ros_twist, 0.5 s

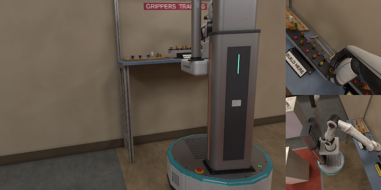R 601 -101 958, 1 1 -100, 89 45 1, 30, tips 21 41 177, 34 92 178, 9 92 178, -14 57 94, -30 56 84. Base. Camera -1214 513 934, 98 -4 -21, -5 -100 -5

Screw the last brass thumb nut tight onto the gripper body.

twist: {linear: {x: -0.003, y: 0.000, z: -0.003}, angular: {x: 0.01, y: -0.01, z: 0.00}}
gripper: {position: 0.016}
thumb: {thumb_x: 0.000, thumb_y: 0.012, thumb_z: 0.000}
index: {index_x: -0.001, index_y: -0.020, index_z: 0.000}
middle: {middle_x: 0.000, middle_y: -0.018, middle_z: 0.000}
ring: {ring_x: 0.000, ring_y: 0.000, ring_z: 0.000}
little: {little_x: 0.000, little_y: 0.000, little_z: 0.000}
cmd_vel: {linear: {x: 0.000, y: 0.000}, angular: {z: 0.000}}
